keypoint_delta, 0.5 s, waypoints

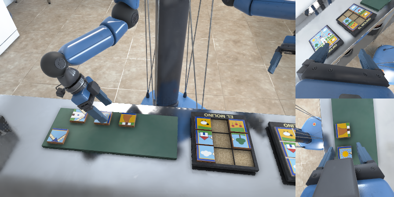R -157 578 493, 53 85 -6, -3 -5 -100, 72. L 467 487 578, -42 66 -63, -55 37 75, 94. Base. Camera 642, -1 73 69, 100 1 0

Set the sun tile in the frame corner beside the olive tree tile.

R475506506513491500499501500 L501501500501500500501499500 B500500500
